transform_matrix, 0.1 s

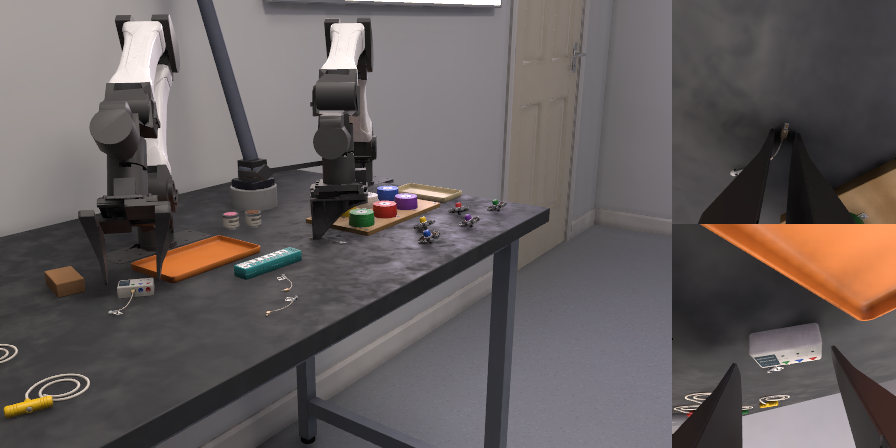R 220 -459 828, 46 -38 -80, 62 78 -2, 70. L 267 -103 814, 6 -4 -100, -61 79 -6, 16. Camera 1032 -981 1165, -61 74 -28, 78 63 -2
right matrix: -0.639 0.620 0.456 0.220 0.486 0.785 -0.385 -0.459 -0.596 -0.024 -0.802 0.828; gripper: 0.070
left matrix: -0.792 -0.607 0.057 0.267 -0.610 0.792 -0.036 -0.103 -0.023 -0.064 -0.998 0.814; gripper: 0.016

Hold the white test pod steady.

right matrix: -0.644 0.621 0.447 0.220 0.492 0.784 -0.380 -0.458 -0.586 -0.025 -0.810 0.826
left matrix: -0.792 -0.607 0.057 0.266 -0.610 0.792 -0.036 -0.103 -0.023 -0.064 -0.998 0.813
